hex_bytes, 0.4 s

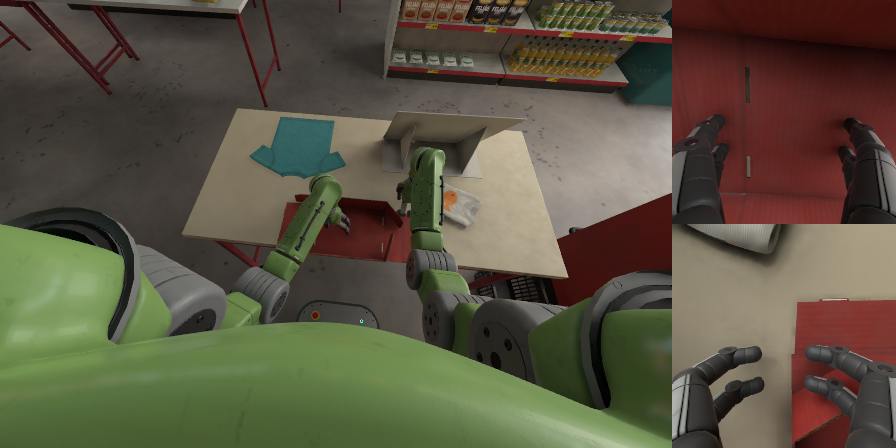R 260 753 427, 0 100 0, -11 0 -99, 42, tips 18 -29 131, 18 29 131, -18 29 131, -18 -29 130. L -29 767 345, 0 100 1, 100 0 -5, 126, tips 18 74 146, 18 -74 146, -18 -74 146, -18 74 146. Base. Camera 781, 0 91 42, 100 0 0

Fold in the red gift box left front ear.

6BE8B1806800800800AB0800800800800800800800800800800800800800800800800800800129800800800800800800800800800800800800800800800
